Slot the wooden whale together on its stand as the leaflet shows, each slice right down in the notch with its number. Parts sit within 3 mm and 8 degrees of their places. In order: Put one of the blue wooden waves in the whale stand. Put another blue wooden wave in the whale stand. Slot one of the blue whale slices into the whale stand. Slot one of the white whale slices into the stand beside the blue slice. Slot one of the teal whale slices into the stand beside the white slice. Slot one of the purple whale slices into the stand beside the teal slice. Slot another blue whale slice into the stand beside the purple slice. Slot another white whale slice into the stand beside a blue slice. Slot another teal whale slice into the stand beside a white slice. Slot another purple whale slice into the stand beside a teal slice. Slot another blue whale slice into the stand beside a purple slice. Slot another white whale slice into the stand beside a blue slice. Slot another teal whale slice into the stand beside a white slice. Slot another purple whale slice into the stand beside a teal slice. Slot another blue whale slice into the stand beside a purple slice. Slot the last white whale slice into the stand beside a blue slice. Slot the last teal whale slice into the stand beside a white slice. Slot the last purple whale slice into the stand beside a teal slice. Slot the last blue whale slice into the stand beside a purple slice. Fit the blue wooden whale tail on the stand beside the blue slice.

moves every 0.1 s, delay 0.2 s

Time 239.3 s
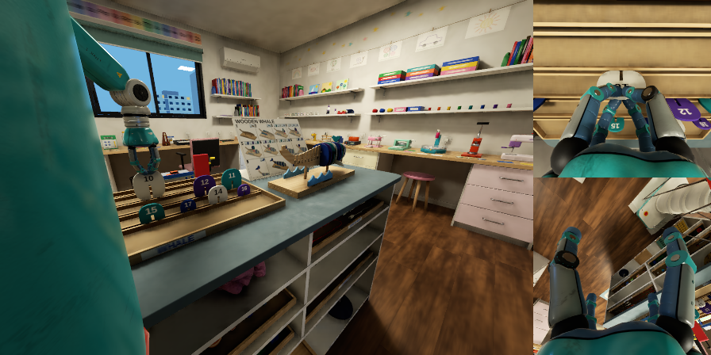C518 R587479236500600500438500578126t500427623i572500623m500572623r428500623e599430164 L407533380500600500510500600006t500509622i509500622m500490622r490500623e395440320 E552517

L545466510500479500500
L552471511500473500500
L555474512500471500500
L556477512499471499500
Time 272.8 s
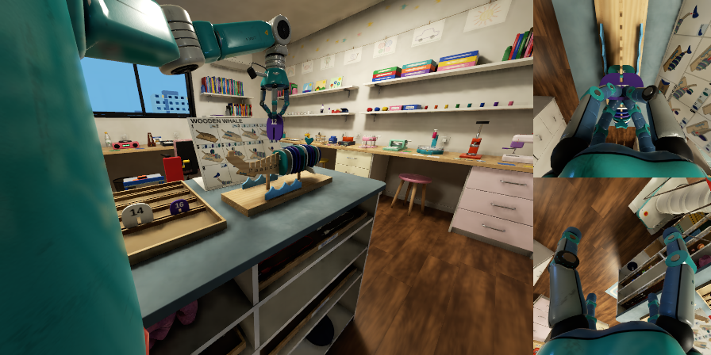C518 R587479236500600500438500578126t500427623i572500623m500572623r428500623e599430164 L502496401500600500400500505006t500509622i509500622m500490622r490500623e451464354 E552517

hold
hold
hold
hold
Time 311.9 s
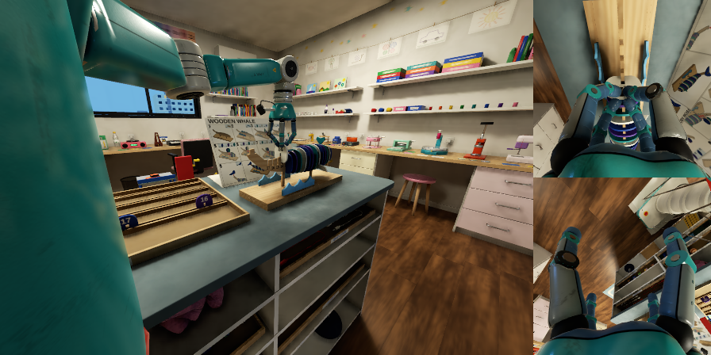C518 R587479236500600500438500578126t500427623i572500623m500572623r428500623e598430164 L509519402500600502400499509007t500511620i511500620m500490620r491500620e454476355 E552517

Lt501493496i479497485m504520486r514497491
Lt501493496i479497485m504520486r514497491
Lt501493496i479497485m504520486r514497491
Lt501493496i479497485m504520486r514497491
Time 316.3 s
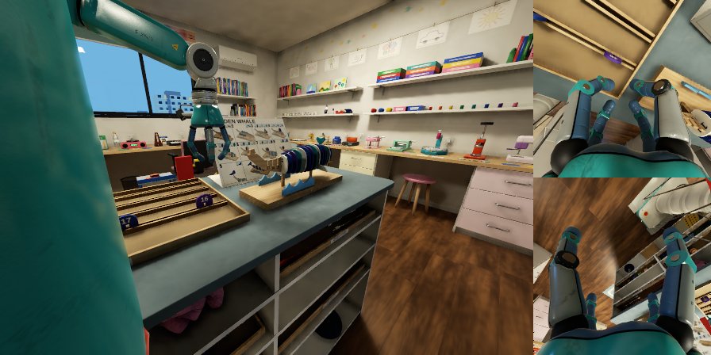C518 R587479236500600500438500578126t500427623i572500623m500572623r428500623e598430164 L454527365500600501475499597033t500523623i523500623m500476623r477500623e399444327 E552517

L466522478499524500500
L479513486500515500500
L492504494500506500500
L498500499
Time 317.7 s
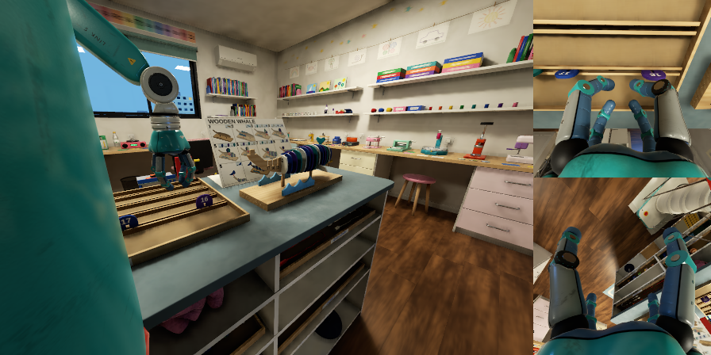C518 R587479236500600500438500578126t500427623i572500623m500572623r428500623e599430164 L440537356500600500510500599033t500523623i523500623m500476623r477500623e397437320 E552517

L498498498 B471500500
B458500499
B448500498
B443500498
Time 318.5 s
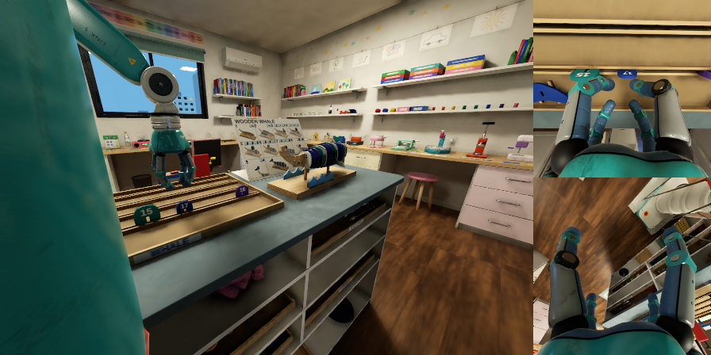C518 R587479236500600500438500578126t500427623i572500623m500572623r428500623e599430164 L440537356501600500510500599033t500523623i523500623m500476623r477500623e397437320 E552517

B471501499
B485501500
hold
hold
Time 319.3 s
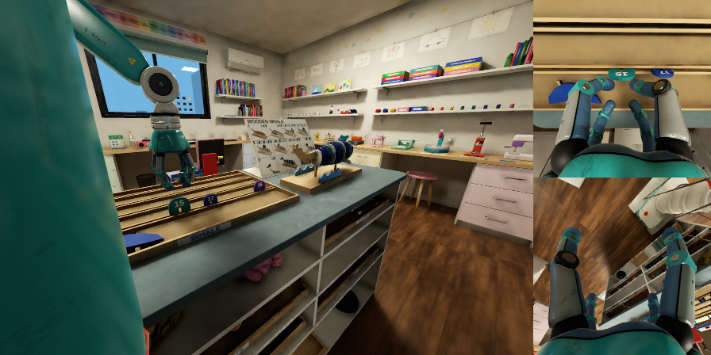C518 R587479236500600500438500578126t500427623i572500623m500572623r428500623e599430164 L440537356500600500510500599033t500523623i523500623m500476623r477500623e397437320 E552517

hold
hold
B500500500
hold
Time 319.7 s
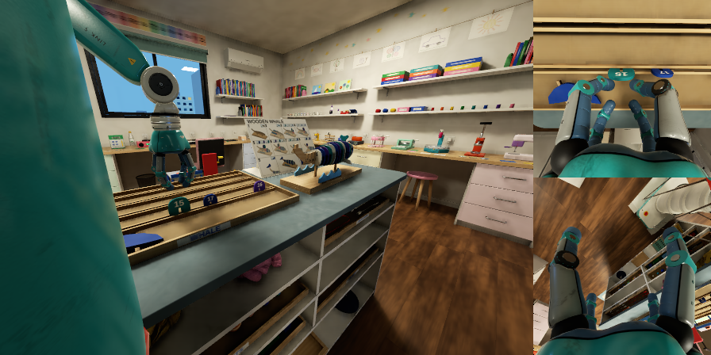C518 R587479236500600500438500578126t500427623i572500623m500572623r428500623e599430164 L440537356500600500510500599033t500523623i523500623m500476623r477500623e397437320 E552517

hold
L498507501
L497515501
L498519501
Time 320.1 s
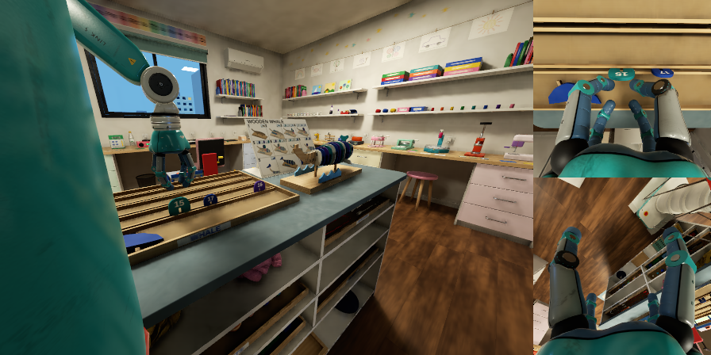C518 R587479236500600500438500578126t500427623i572500623m500572623r428500623e599430164 L440538356500600500510500599033t500523623i523500623m500476623r477500623e397438320 E552517

L498519501t500498500i498500500m500503500r503500500
L499516501t500496499i494500498m500506498r507500498
L499511500t500498500i498500500m500502500r502500500
Lt500495498i494500498m500507498r507500497
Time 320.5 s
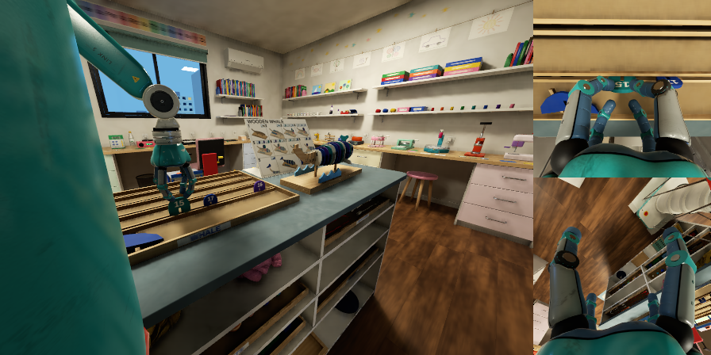C518 R587479236500600500438500578126t500427623i572500623m500572623r428500623e599430164 L439546356500600500510500599029t500521623i521500623m500479623r479500623e398442325 E552517

Lt500501501i502500501m500499501r499500501
L500499500t500501501i501500501
Lt500497501i498500501m500502501r502500501
Lr504500500
Lt500495500i495500500m500505500r505500500
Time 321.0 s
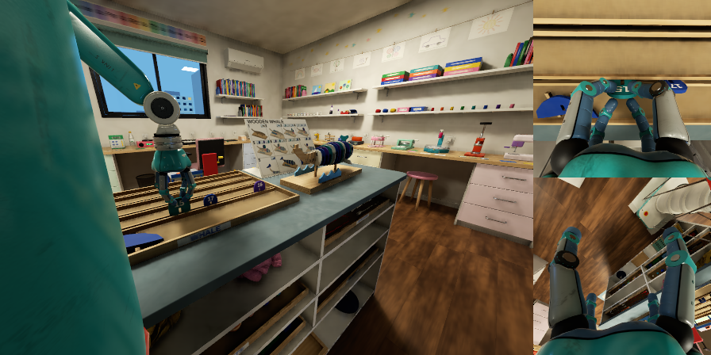C518 R587479236500600500438500578126t500427623i572500623m500572623r428500623e599430164 L439548356500600500510500599026t500520623i520500623m500480623r481500623e398443326 E552517

Lt500495500i495500500m500505500r505500500
Lt500495500i495500500m500505500r505500500
Lt500495500i495500500m500505500r505500500
Li495500500m500505500r506500500
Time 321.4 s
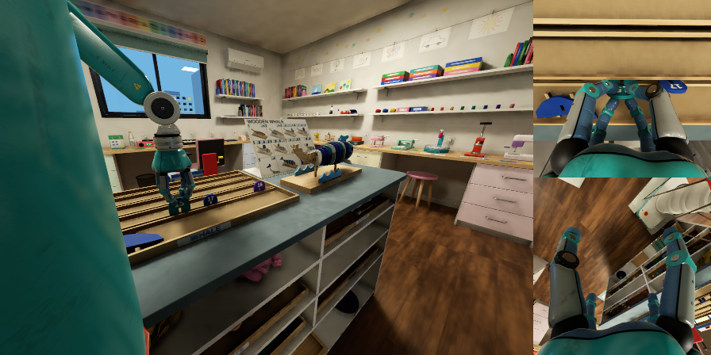C518 R587479236500600500438500578126t500427623i572500623m500572623r428500623e599430164 L439548357500600500510500599014t500513623i514500623m500486623r486500623e398443326 E552517

Lt500499499i498500499m500501499r502500499
Lt500492495i490500494m500511494r511500493
Lt500486492i481500488m500519488r520500487
Lt500482489i476500483m500525483r525500482
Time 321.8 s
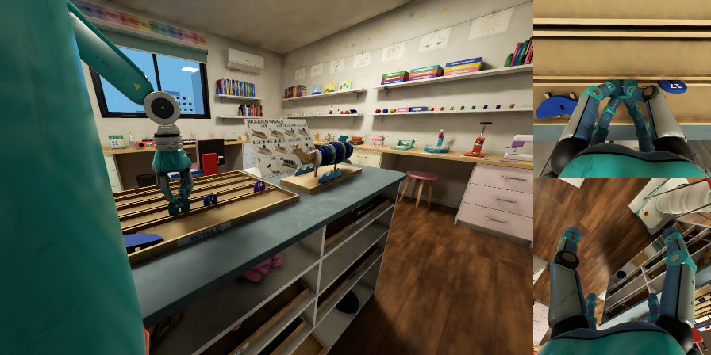C518 R587479236500600500438500578126t500427623i572500623m500572623r428500623e599430164 L439548357500600500510500599009t500511623i511500623m500489623r489500623e398443326 E552517

Li477500484m500523484r524500483
Li478500485
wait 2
L500489499
L501478500
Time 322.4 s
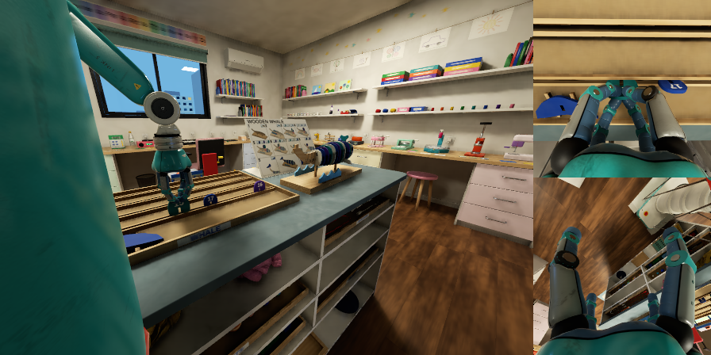C518 R587479236500600500438500578126t500427623i572500623m500572623r428500623e599430164 L439548356500600500510500599006t500509622i510500622m500490622r490500622e398443326 E552517

L507467505500498500500
L515463510500493500500
L528466519500482500500
L539472526500473500500
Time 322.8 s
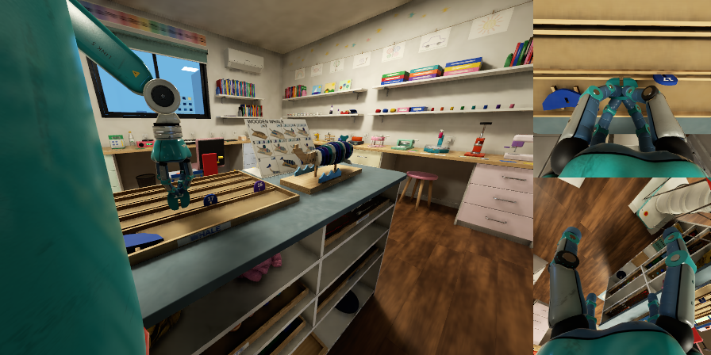C518 R587479236500600500438500578126t500427623i572500623m500572623r428500623e599430164 L441538358500600500508500600006t500509622i510500622m500490622r490500622e398439322 E552517

L545475530499469500500
L546476531499468500500
L546477530500467500500
L545477530500467500500
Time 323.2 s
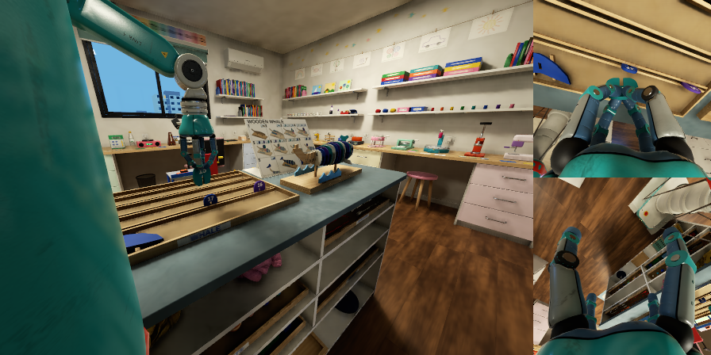C518 R587479236500600500438500578126t500427623i572500623m500572623r428500623e598430164 L458526369500600500469500595006t500509622i510500622m500490622r490500622e402451334 E552517

L545477530500468500500e538538533
L545477529500468500500
L546476529501468500500
L545477529501468500500
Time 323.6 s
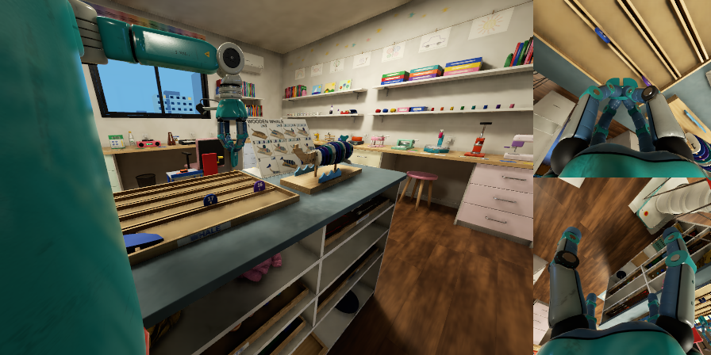C518 R587479236500600500438500578126t500427623i572500623m500572623r428500623e599430164 L478517383500600499428501570006t500509622i510500622m500490622r490500622e418467348 E552517

L544477530500468500500
L543478528500470500500
L536481523501475500500
L528485518501480500500
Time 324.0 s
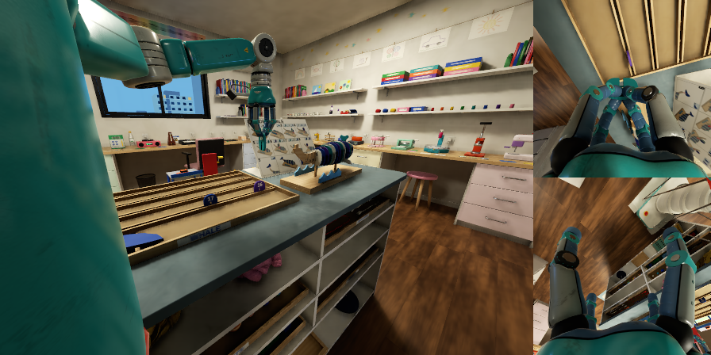C518 R587479236500600500438500578126t500427623i572500623m500572623r428500623e598430164 L497507396500600499404501529006t500509622i510500622m500490622r490500622e444471355 E552517

L514491510501488500500
L504496504
hold
hold
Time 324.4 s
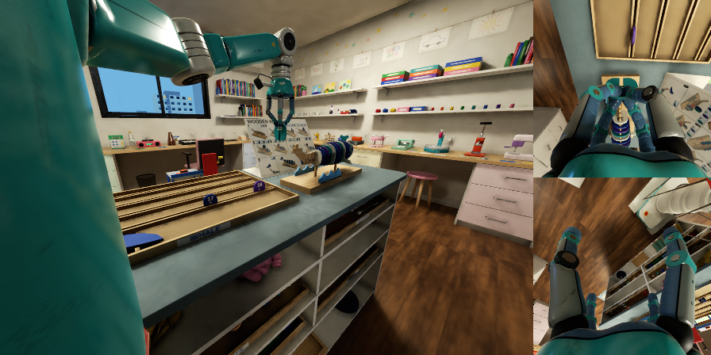C518 R587479236500600500438500578126t500427623i572500623m500572623r428500623e598430164 L507502402500600500400500505006t500509622i510500622m500490622r490500622e457469354 E552517

hold
hold
L498498499
L498498498
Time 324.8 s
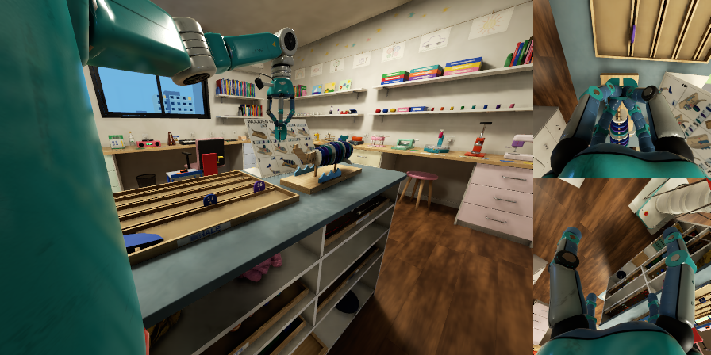C518 R587479236500600500438500578126t500427623i572500623m500572623r428500623e598430164 L507502402500600500400500505006t500509622i510500622m500490622r490500622e457469354 E552517

hold
hold
hold
B504500500
B514500500
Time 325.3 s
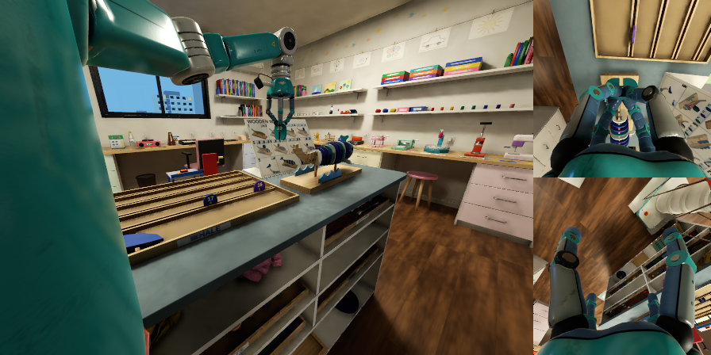C518 R587479236500600500438500578126t500427623i572500623m500572623r428500623e598430164 L507502402500600500400500505006t500509622i510500622m500490622r490500622e456469354 E552517

B528500500
B541500499
B550500499
B556500499
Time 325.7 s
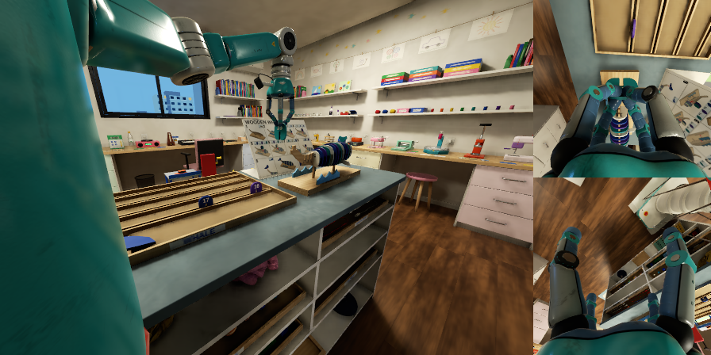C518 R587479236501600500438500578126t500427623i572500623m500572623r428500623e601430166 L507502402501600501400501505006t500509622i510500622m500490622r490500622e459469356 E552517

B558500498
B554500498
B547500498
L498498499500500500500 B535500498
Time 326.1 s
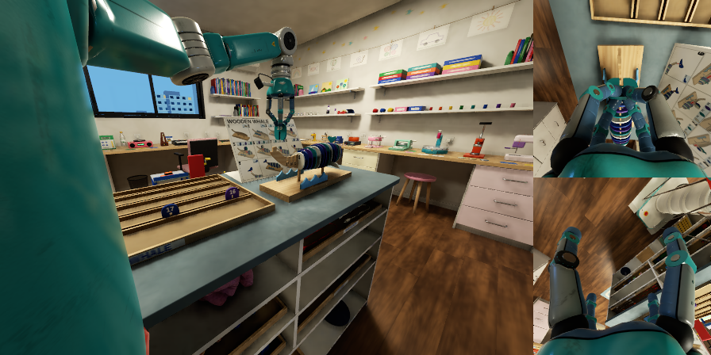C518 R587479236500600500438500578126t500427623i572500623m500572623r428500623e600430166 L507502402500600500400500505006t500509622i510500622m500490622r490500622e458469356 E552517

Li478501485r523501484 B520500498
hold
hold
hold
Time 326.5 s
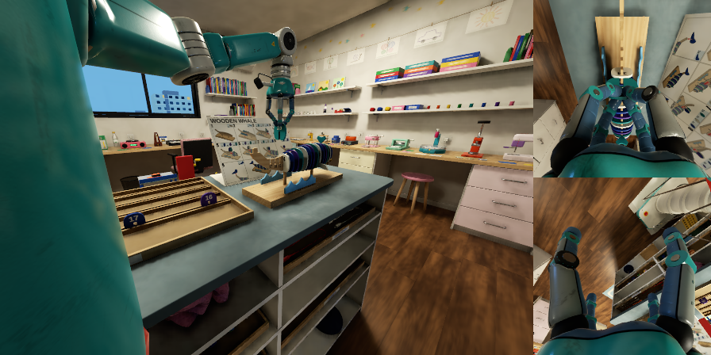C518 R587479236500600500438500578126t500427623i572500623m500572623r428500623e598430164 L507502402500600500400500505006t500509622i510500622m500490622r490500622e456469354 E552517

hold
hold
hold
hold
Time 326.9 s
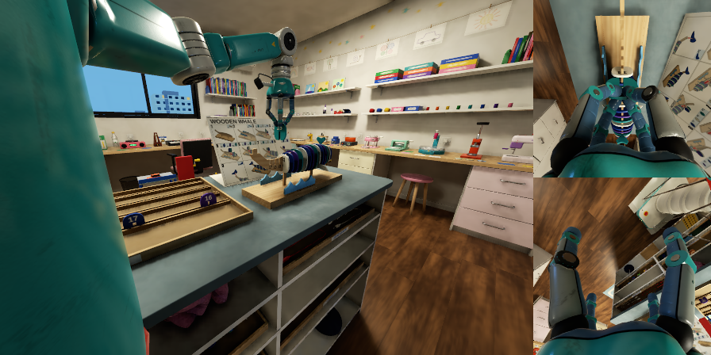C518 R587479236500600500438500578126t500427623i572500623m500572623r428500623e598430164 L507502402500600500400500505006t500509622i510500622m500490622r490500622e456469354 E552517

hold
Li478501485m499523484r523501484
Li478501485m499523484r523501484
Li478501485m499523484r523501484
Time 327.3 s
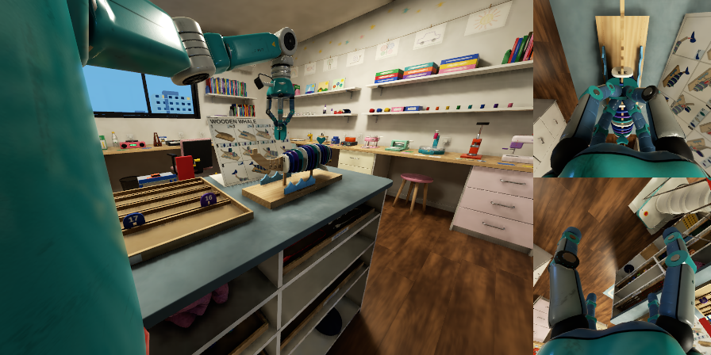C518 R587479236500600500438500578126t500427623i572500623m500572623r428500623e598430164 L507502402500600500400500505006t500509622i510500622m500490622r490500622e456469354 E552517

Li478501485m499523484r523501484
Li478501485m499523484r523501484
Lt500483489i478501485m499523484r523501484
Li478501485m499523484r523501484
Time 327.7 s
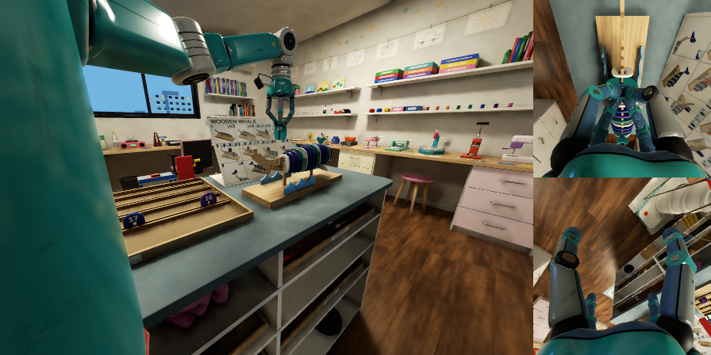C518 R587479236500600500438500578126t500427623i572500623m500572623r428500623e598430164 L507502402500600500400500505006t500509622i510500622m500490622r490500622e456469354 E552517

Li478501485m499523484r523501484
Li478501485m499523484r523501484
L499504499i478501485m499523484r523501484
L499513499501500500500i478501485m499523484r523501484
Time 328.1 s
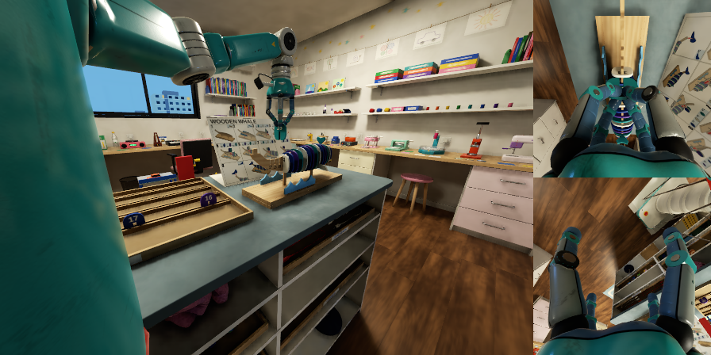C518 R587479236500600500438500578126t500427623i572500623m500572623r428500623e598430164 L507502402500600500400500505005t500509622i510500622m500490622r490500622e456469354 E552517

L498520499i478501485m499523484r523501484
L497524499501500501500i478502485m499523484r523501484
L498525499i478502485m499523484r523502484
L499524499i478502485m499523484r523502484
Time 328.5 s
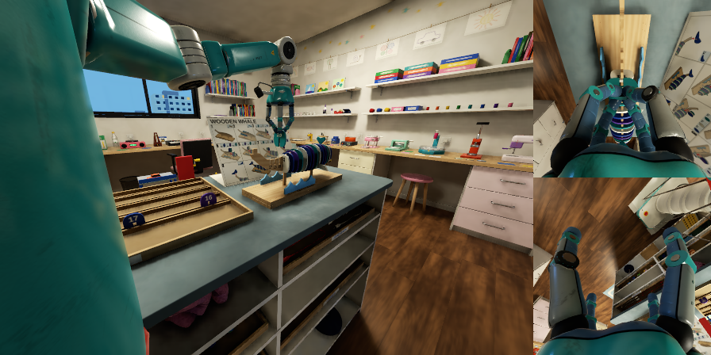C518 R587479236500600500438500578126t500427623i572500623m500572623r428500623e598430164 L507510402499600501400499505005t500509622i510500622m500490622r490500622e454473355 E552517

L499521499i478502485m499523484r523502484
L499516499i478502485m499523484r523502484
L499510499i478502485m499523484r523502484
Li478502485m499523484r523502484
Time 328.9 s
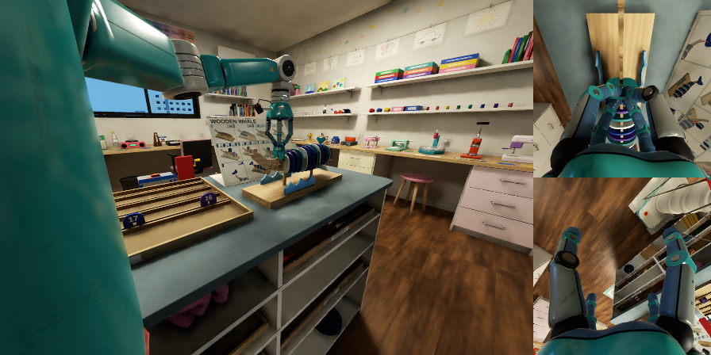C518 R587479236500600500438500578126t500427623i572500623m500572623r428500623e598430164 L506520402499600502400499505005t500509622i510500622m500490622r490500622e452477355 E552517

Li478502485m499523484r523502484
Li478502485m499523484r523502484
Li478502485m499523484r523502484
Li478502485m499523484r523502484
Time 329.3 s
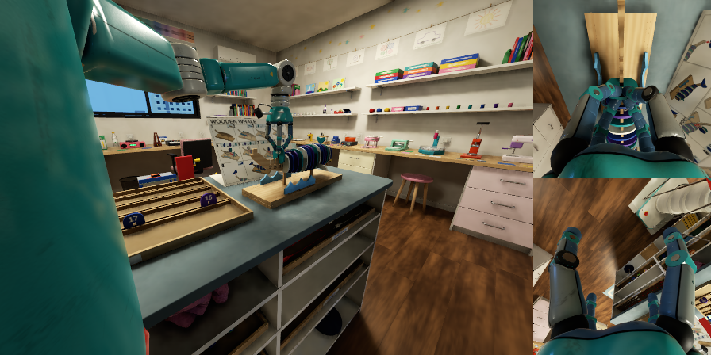C518 R587479236500600500438500578126t500427623i572500623m500572623r428500623e598430164 L506521402499600502400499505005t500509622i510500622m500490622r490500622e452478355 E552517

Li478502485m499523484r523502484
Li478502485m499523484r523502484
L500499500i478502485m499523484r523502484
L500500500i478502485m499523484r523502484
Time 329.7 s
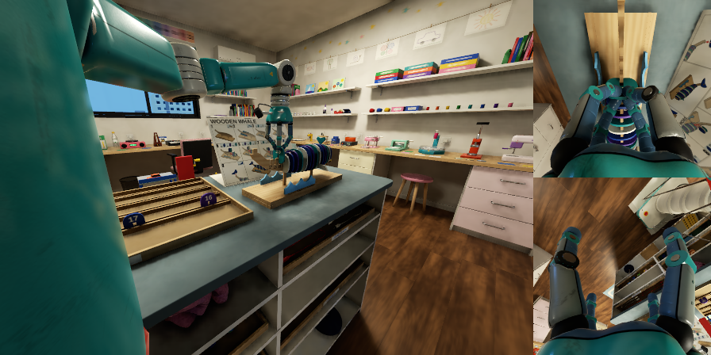C518 R587479236500600500438500578126t500427623i572500623m500572623r428500623e598430164 L506521402499600502400499505005t500509622i510500622m500490622r490500622e452478355 E552517

L500501500i478502485m499523484r523502484
L500503500i478502485m499523484r523502484
L499506500i478502485m499523484r523502484
L499508500i478502485m499523484r523502484
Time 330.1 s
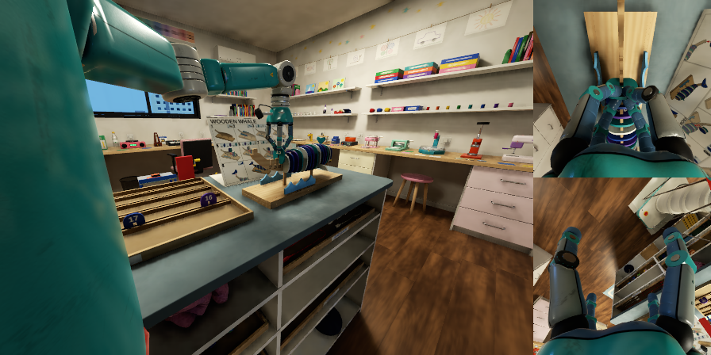C518 R587479236500600500438500578126t500427623i572500623m500572623r428500623e598430164 L507522402499600502400499505005t500509622i510500622m500490622r490500622e452478355 E552517

L499509500i478502485m499523484r523502484
L499508499i478502485m499523484r523502484
L499506499i478502485m499523484r523502484
Li478502485m499523484r523502484
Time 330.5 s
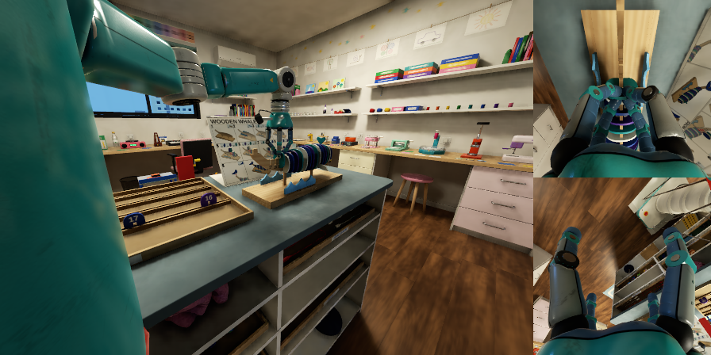C518 R587479236500600500438500578126t500427623i572500623m500572623r428500623e598430164 L506527402499600502400499505006t500509622i510500622m500490622r490500622e452480355 E552517

L500500500i478502485m499522484r523502484
Li478502486m499522485r523502485
Li478502486m499522485r523502485
Lt500487492i483502490m499517489r518502489
